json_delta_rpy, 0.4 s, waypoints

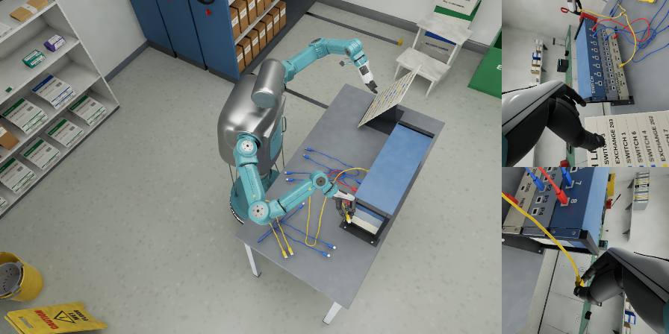R 583 -362 1082, 37 -61 -70, 86 51 0, 3, tips 16 34 124, 16 59 125, 7 45 62. L 539 325 1181, 50 27 -82, -48 88 0, 46, tips 15 -5 124, 15 -88 126, 6 -44 74. Base. Camera 520 -1036 2526, -25 46 -85, 93 35 -9

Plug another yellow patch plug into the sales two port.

{"right": {"position": {"x": -0.2, "y": 1.0, "z": 0.5}, "rotation": {"roll": -0.1, "pitch": 0.0, "yaw": 0.0}, "grip": 0.00, "thumb": {"thumb_x": 1.1, "thumb_y": 11.7, "thumb_z": -3.3}, "index": {"index_x": 1.6, "index_y": -12.6, "index_z": -4.3}, "middle": {"middle_x": 0.0, "middle_y": 0.1, "middle_z": 0.0}}, "left": {"position": {"x": -0.2, "y": 1.1, "z": -0.5}, "rotation": {"roll": -0.1, "pitch": 0.0, "yaw": 0.0}, "index": {"index_x": 0.3, "index_y": 0.6, "index_z": 0.2}, "middle": {"middle_x": 0.0, "middle_y": 0.0, "middle_z": 0.1}}, "base": {"forward": -4.2, "left": 106.4, "turn_left": -7.3}}
